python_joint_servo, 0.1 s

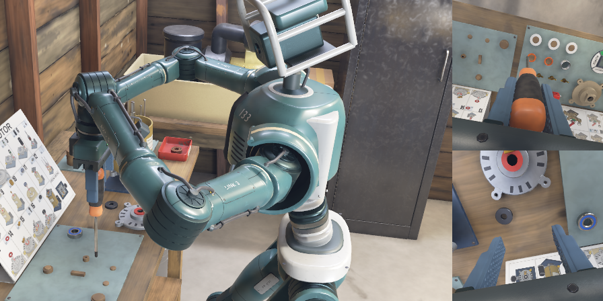R joints 94 31 -102 89 94 -81 57, 499 -136 145, -1 -1 -100, 0 100 -1, 59. L joints 110 65 -82 112 107 -110 50, 383 299 343, 2 1 -100, 1 100 1, 29. Torso joints 374. Base. Camera 63 1249 921, 7 -90 -43, -99 -11 7
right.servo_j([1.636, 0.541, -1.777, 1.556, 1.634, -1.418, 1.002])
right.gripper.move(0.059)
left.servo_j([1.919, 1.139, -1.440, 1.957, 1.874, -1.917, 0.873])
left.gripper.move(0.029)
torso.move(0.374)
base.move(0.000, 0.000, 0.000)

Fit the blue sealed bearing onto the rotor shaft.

right.servo_j([1.577, 0.381, -1.784, 1.383, 1.616, -1.377, 0.994])
left.gripper.move(0.001)
